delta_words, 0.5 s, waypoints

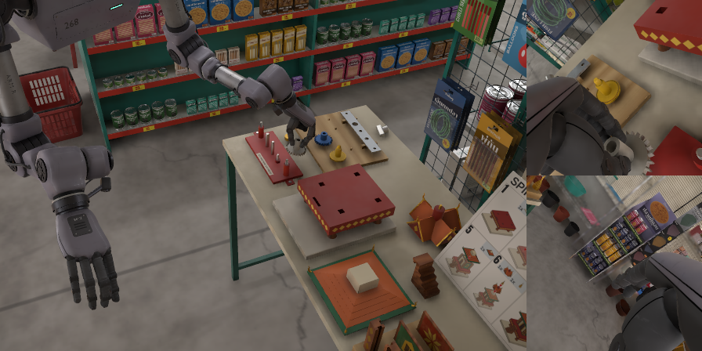R -300 797 582, -5 94 -33, 61 -23 -76, 96, tips 15 -12 123, 26 105 124, 5 106 125, -16 106 122, -40 102 103. L 118 986 1241, -13 99 -5, -99 -14 -7, 12, tips 15 -32 124, 21 -59 126, 5 -60 125, -12 -40 58, -27 -38 53. Base. Camera 1065, 1 67 74, 100 -1 0

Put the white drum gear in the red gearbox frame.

R down 1 away 1 L left 85 up 32 away 61 tipaway 2 cw 11 tipright 7 close 12t503479493i499512496m500510495r500497497l500498498
